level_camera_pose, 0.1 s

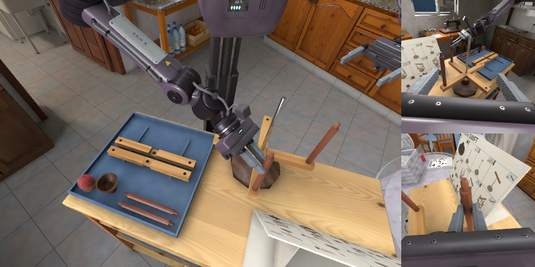R 161 445 263, 67 50 -55, -64 0 -77, 16. L 472 330 517, -87 26 -41, -43 0 90, 110. Base. Camera 690, 1 77 64, 100 -1 0
R540611316567550445436500423016 L618582379413526459457500590110 B500500500

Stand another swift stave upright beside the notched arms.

R540611316566550445436500423027
